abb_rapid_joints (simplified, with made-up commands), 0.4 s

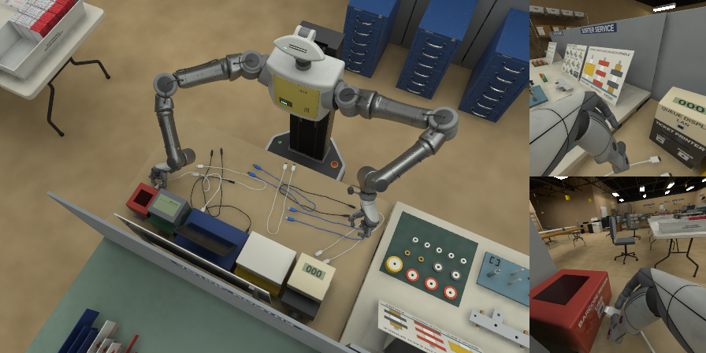R joints 79 67 -107 92 -143 69 -5, 683 -475 28, 64 -2 -76, -3 -100 0, 4, tips 17 35 122, 19 62 124, 7 48 67, -11 47 60. L joints 79 107 -83 122 -124 56 -59, 550 464 224, 46 -27 -85, -50 -87 1, 15, tips 16 -29 122, 18 -73 124, 7 -47 80, -11 -44 71. Torso joints 685. Base. Camera 1136 442 1838, -36 -23 -90, -45 89 -5
T_ROB_R: MoveAbsJ [79.0,66.8,-106.7,92.5,-142.6,68.6,-5.5], v10, fine, tool0;
T_ROB_R: g_MoveTo 3.7;
T_ROB_R: Set_thumb [17.2,35.5,122.1];
T_ROB_R: Set_index [19.2,62.3,123.5];
T_ROB_R: Set_middle [7.1,48.4,67.5];
T_ROB_R: Set_ring [-10.8,46.8,60.2];
T_ROB_L: MoveAbsJ [79.1,107.2,-83.2,122.2,-123.8,56.2,-59.1], v10, fine, tool0;
T_ROB_L: g_MoveTo 15.1;
T_ROB_L: Set_thumb [16.1,-28.7,122.3];
T_ROB_L: Set_index [17.6,-73.0,123.8];
T_ROB_L: Set_middle [6.6,-47.0,80.1];
T_ROB_L: Set_ring [-10.7,-43.6,71.3];
Set_torso [684.9];
Set_base [0.0,0.0,0.0];

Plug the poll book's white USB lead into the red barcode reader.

T_ROB_R: MoveAbsJ [78.8,67.4,-106.5,94.9,-142.0,72.2,-2.9], v40, fine, tool0;
T_ROB_R: g_MoveTo 0.0;
T_ROB_R: Set_thumb [13.2,47.5,118.2];
T_ROB_R: Set_index [21.1,51.4,117.7];
T_ROB_R: Set_ring [-10.7,46.8,60.3];
T_ROB_L: g_MoveTo 14.9;
T_ROB_L: Set_thumb [15.8,-28.0,121.9];
T_ROB_L: Set_index [17.5,-73.0,123.9];
T_ROB_L: Set_middle [6.5,-47.0,80.2];
T_ROB_L: Set_ring [-10.8,-44.2,71.2];
